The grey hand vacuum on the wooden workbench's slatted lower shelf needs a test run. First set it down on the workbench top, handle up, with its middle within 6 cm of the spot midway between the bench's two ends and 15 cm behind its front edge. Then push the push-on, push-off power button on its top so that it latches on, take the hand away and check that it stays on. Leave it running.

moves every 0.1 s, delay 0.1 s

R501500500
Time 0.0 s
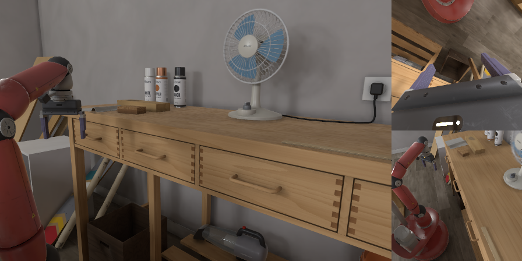C511 R384555470500600500400500491110e383532390

R497508505500501501500
R491521512501502502500
R485533519501503503500
R481542522502504503500
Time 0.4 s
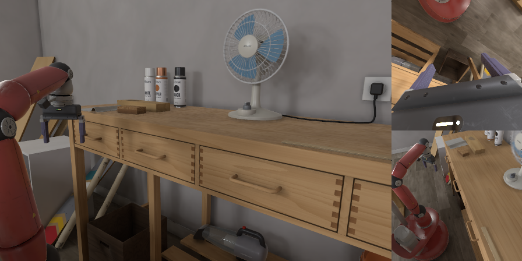C511 R381561473498600501400498494110e383532391

R480549523502505504500
R478552521503505505497
R479554519503506506500
R479556517502506507487
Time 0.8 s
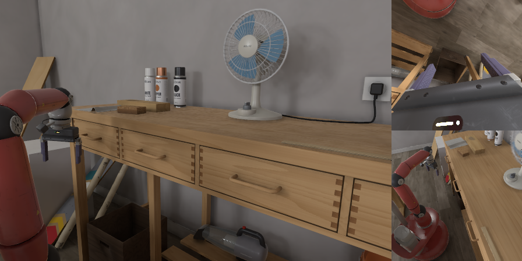C511 R372583483492600504400492501107e384531394

R481558515502506507500
R482559512501507507489
R484559510500507508500
R487559510499506509487
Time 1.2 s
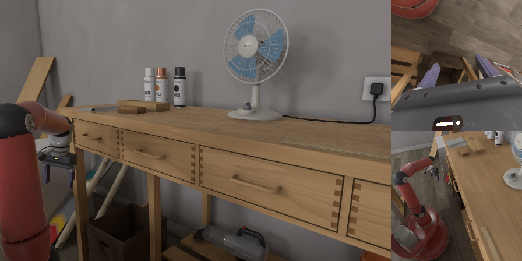C511 R363609489483598506402482511085e387531401

R492559509498506510500
R498560508497506510487
R509558507498508511500
R521554504499509512490e527509536
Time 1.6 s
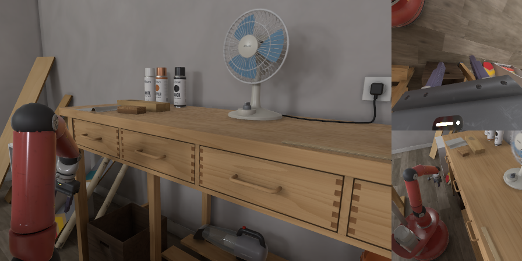C511 R361635493469595504407469520059e393532416

R535545499501510511500
R545536496503512511492
R551527493505513510500
R557520491506513509494
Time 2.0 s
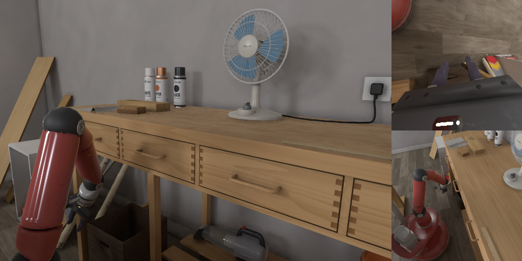C511 R377654493455588512418453534041e406536428

R559514489507513507500
R560511489508513507496
R559508489509513506500e539509484
R560506489509513506500
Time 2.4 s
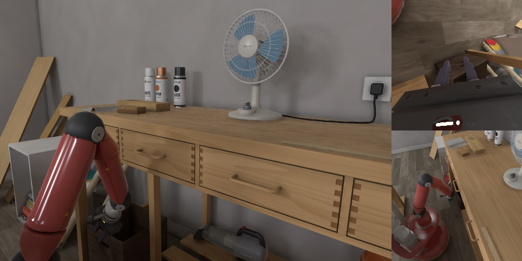C511 R402660488449580531433440543031e421538425

R561505489509514506500
R562504490510514506500
R562503490510514505500
R562503491510515505500
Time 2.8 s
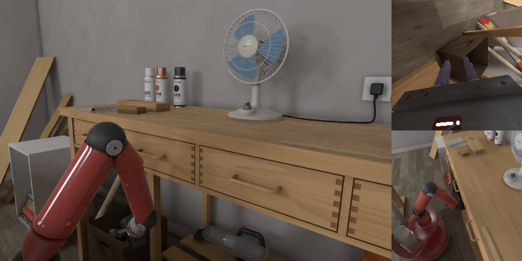C511 R429662484451569553448428546031e438544417

R562502492510516505500
R563501493510516504500
R564501494510516504500
R563501496510517504500e529525476
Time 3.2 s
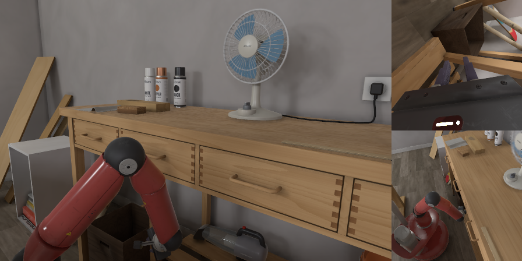C511 R457663480461557573465418545031e452552408

R563502498511518503500
R561502500511518503500
R559502503510518503500
R556502506510518502500
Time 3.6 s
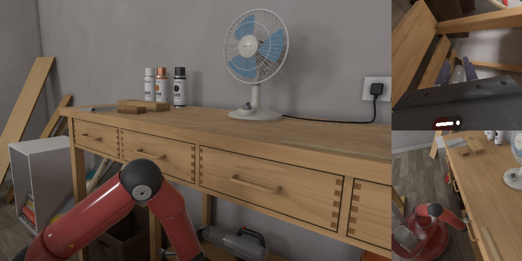C511 R484664480479542588481410538031e464563398

R554502509509519501500
R552503511509519501500
R549503514509519501500
R548505516509519501500
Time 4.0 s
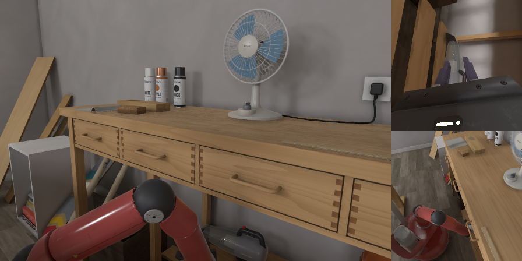C511 R508666484504529596493405529031e472574394

R545505519508519500500e515529500
R543505521507520500500
R540505523507520500500
R537506525507518499500
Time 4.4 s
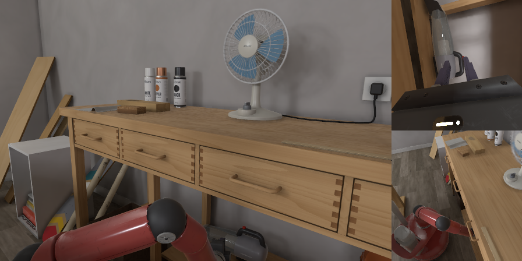C511 R528668491531517593500402518031e478586394

R532507525506517499500
R526506525505515500500
R521505523504513500500e506520523
R517504521503511500500e505520520
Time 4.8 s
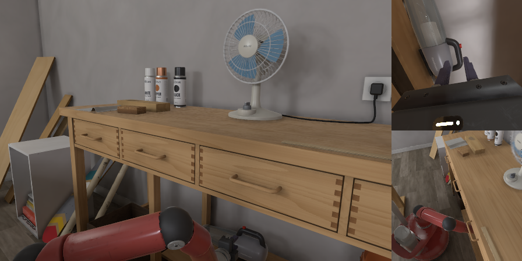C511 R541672501552510585503400509031e483597403

R511503515502507500500e502512516
hold
hold
hold
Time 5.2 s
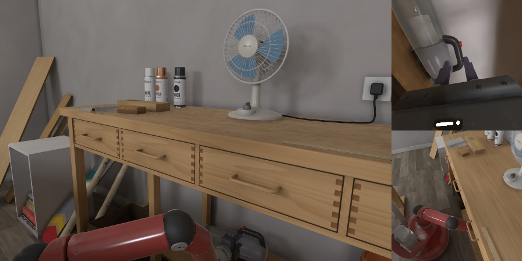C511 R546673506559508580504400507031e484602409

hold
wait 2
R499498501
hold
hold
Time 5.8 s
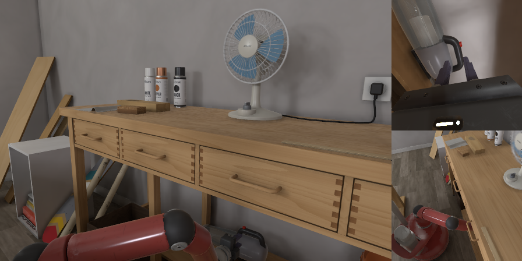C511 R545673506559508580504400507031e484602409

R501499501
R509499509501500499500
R516500518
R519501523501500499500
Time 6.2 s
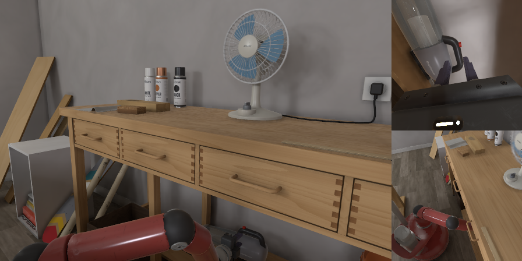C511 R547673508559507580503400506031e484603411

R519500523501500499500
R517500522
R515500520
R512499517e500516511
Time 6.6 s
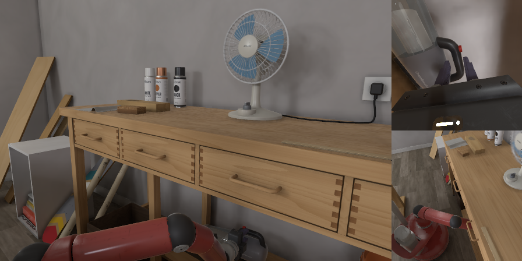C511 R555674518559505580502400505031e484610419

R509499513e500513509
R506499507
R503499504
R501499502
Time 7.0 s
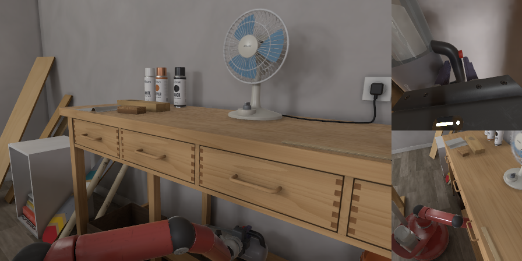C511 R560674524559505580502400505031e484615423

hold
hold
R500499499500500500469
hold
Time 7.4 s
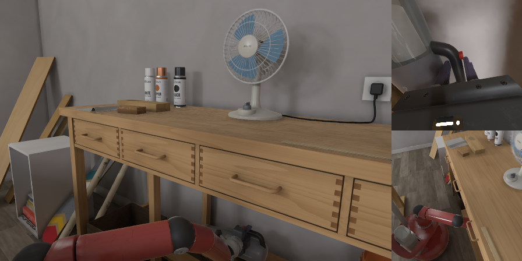C511 R560674525559505580502400505031e484615424

hold
hold
R499498499
R499493499
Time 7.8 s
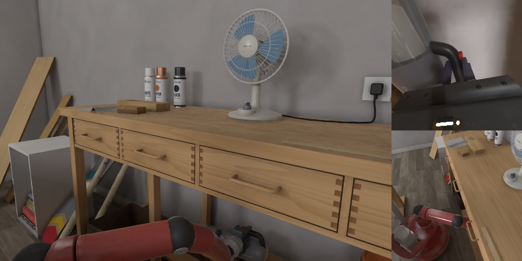C511 R560674525559505580502400505025e484615424

R499485499
R497474496
R495467493
R496475495
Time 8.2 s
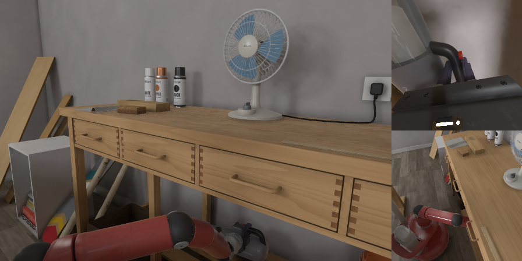C511 R559668523559507580501400508025e483610423

hold
R500495500
hold
R500495500503500501500
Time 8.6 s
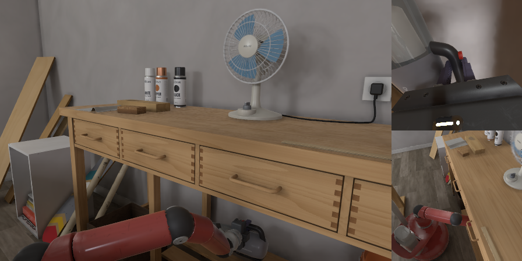C511 R558665523559506580501400507025e483606421

R500495500503500502500
R495493492
R488488479503499502500e501487479
R484484465503496501500e500480466
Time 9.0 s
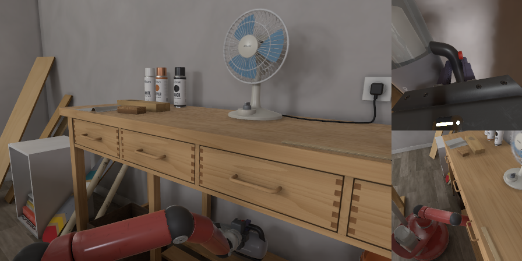C511 R557664520559506580502400506025e483604420

R483480454502494501500e498476457
R483476445502493501500e495473451
R484473440502492500500e491473448
R484472439502492500500e486473450
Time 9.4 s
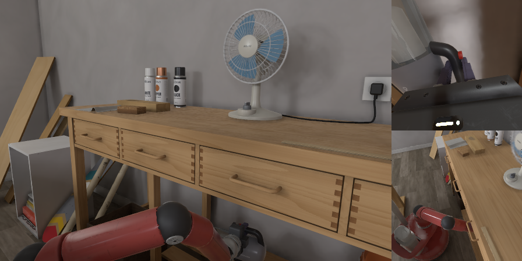C511 R550656499550506586502400506025e481593402

R484472438503493500500e482474454
R482471438503494500500e478472459
R480470439502496501500e475471462
R478469440502497501500
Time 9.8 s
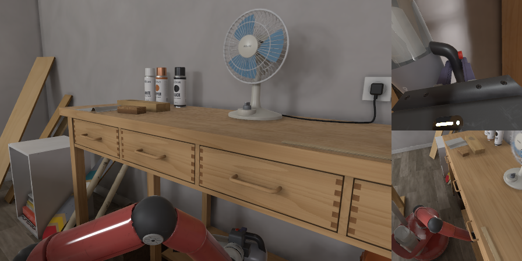C511 R542645472540506591501400506025e473580383

R476469441
R475468443502499500500
R474466445
R473464445502502501500
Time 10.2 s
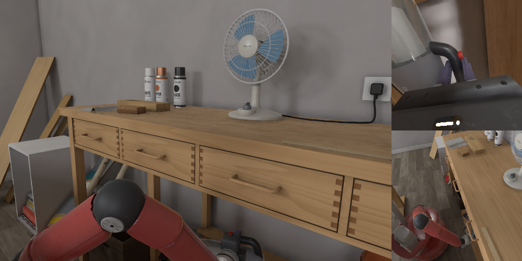C511 R532632447537506593501400506025e459565370

R473463446502503501500
R473460449502503501500e454471494
R474457451502504501500
R476454452502505501500
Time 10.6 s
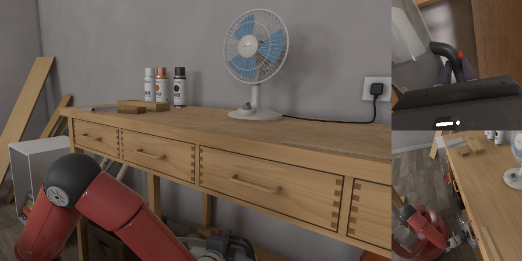C511 R520616424540506592501400506025e439550366

R479451454502505500500e461474520
R481447457502505500500e466477529
R483442461502505500500e469481530
R485438465502505500500e471485529
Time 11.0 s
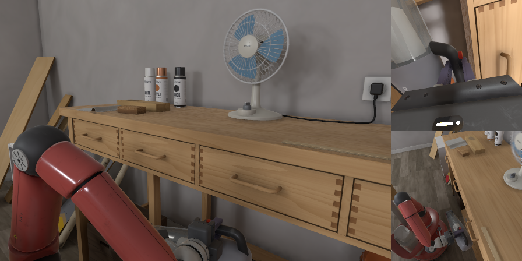C511 R511595404545506589502400506025e421539375

R487436468502505500500
R489434474502505500500
R491431479502504500500
R492429485502504500500
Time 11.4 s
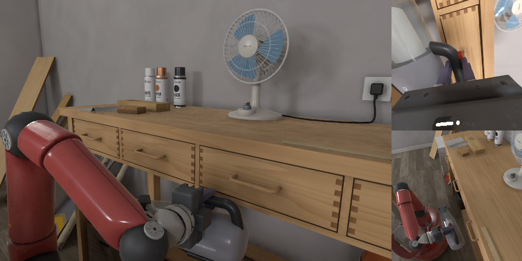C511 R506568392551506586502400506025e409534386

R494428491
R496427498502502500500
R498427503502502500500
R500428510
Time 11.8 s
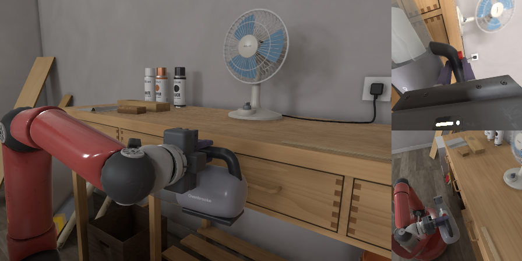C511 R504538389553506585502400505025e403532392

R504431516501502500500
R509434524501503500500
R514439532502503500500
R520447541502503500500
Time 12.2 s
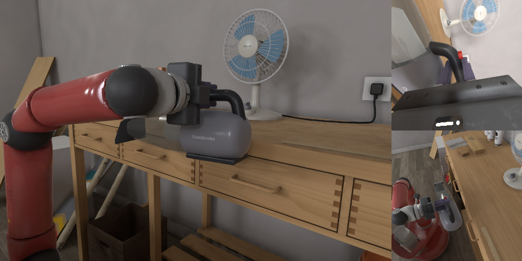C511 R506509397556506583502400506025e403532393

R527457547502503501500
R532467552502504501500
R535477555502505501500
R536487556501505501500
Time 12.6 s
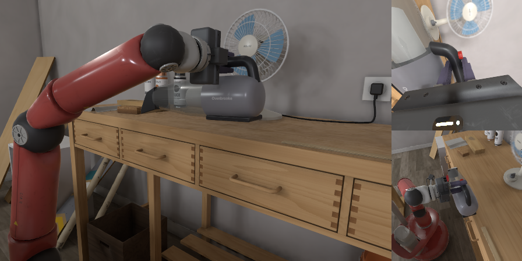C511 R519493418561505579501400505025e409533393

R536495554501504502500
R533503549502504502500
R529509543502504502500
R522516534501503502500
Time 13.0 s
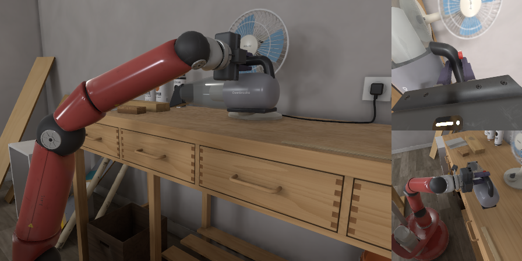C511 R535492440567504574502400505025e420535396

R515523523
R508524512501500502500
R503521504
R501515499
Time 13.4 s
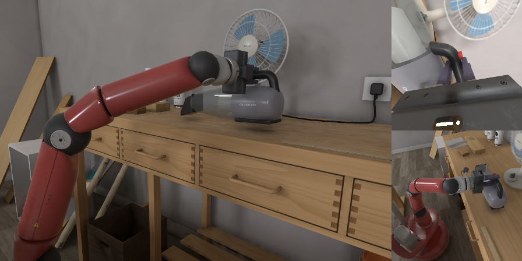C511 R541502449569505572502400505025e422535398

R501510497e497499495
R501506497e499499495
Re500500498
R499499500499500499500
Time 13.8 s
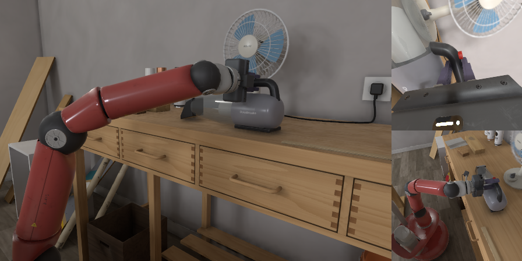C511 R541506448569505573504400503025e420535397

hold
hold
R499500500498500498510
R499500500499500498506
R500501500499500499500
